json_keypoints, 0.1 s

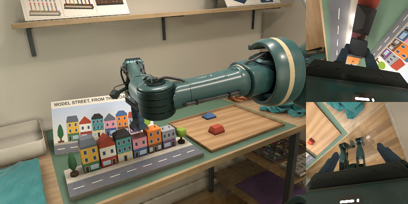R 347 -262 1098, 1 12 -99, -12 -99 -12, 110. L 289 561 921, -1 1 -100, 96 27 -1, 43. Base. Camera -556 619 1290, 94 -13 -32, -16 -98 -7
{"right": {"points": [345.9, -276.1, 1217.2, 354.3, -197.4, 1106.0, 338.9, -325.6, 1090.2]}, "left": {"points": [289.9, 559.3, 1041.5, 319.1, 569.3, 921.3, 258.2, 552.1, 921.7]}, "base": [0.0, 0.0, 0.000]}

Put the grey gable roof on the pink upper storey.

{"right": {"points": [345.8, -276.4, 1217.1, 354.1, -197.7, 1105.9, 338.8, -325.9, 1090.1]}, "left": {"points": [287.0, 567.2, 1033.5, 311.5, 576.0, 913.3, 260.1, 561.5, 913.7]}}
